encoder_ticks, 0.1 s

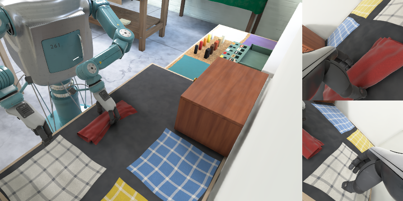R joints 48 51 -19 111 51 -86 22, 555 -325 103, 0 0 -100, 99 14 0, 36, tips 15 22 125, 21 72 125, 4 72 125. L joints 84 -4 -85 74 34 -87 85, 576 -72 16, 0 1 -100, -99 -14 0, 51, tips 14 -4 124, 22 -69 126, 4 -70 125. Torso joints 214. Base. Camera 1104 -426 687, -48 57 -67, 73 68 6
2595,2626,1828,3312,2626,1067,2296,36,15,22,125,21,72,125,4,72,125,2999,2005,1079,2886,2431,1056,3015,51,14,-4,124,22,-69,126,4,-70,125,214,0,0,2048

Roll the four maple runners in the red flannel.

2595,2626,1828,3312,2626,1067,2296,36,15,21,125,21,73,126,4,72,125,3001,2007,1080,2891,2432,1052,3016,36,16,-23,123,21,-54,122,4,-67,124,214,0,0,2048
